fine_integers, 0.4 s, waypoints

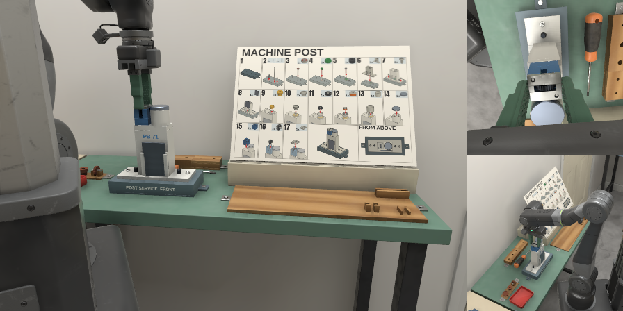R 287 -215 204, -1 -1 -100, 85 -53 0, 36. Camera -490 -96 303, 88 -39 -28, -40 -91 -1
28713,-21501,20433,27438,15212,-156,3552

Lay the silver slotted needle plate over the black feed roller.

28764,-21475,20415,27437,15205,-183,5051
